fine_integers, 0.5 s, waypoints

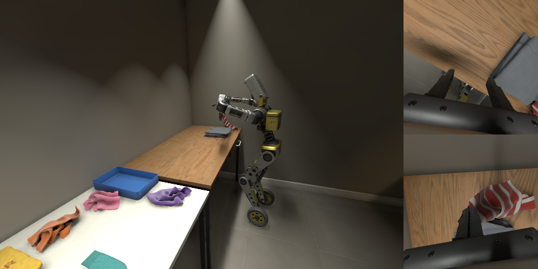R 594 -370 1034, 33 -14 -93, -88 -41 -25, 2. L 413 136 1082, 8 4 -100, 51 -86 0, 66. Base. Camera -311 1650 1430, 51 -81 -29, -85 -52 -3
59376,-37038,103401,-25207,16735,-5484,160,41271,13560,108165,-30058,-8334,-1307,6631,0,0,0

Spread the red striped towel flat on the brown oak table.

57040,-37340,110785,-23650,16390,-5408,162,41275,13555,108148,-30057,-8333,-1312,6631,-1,0,0
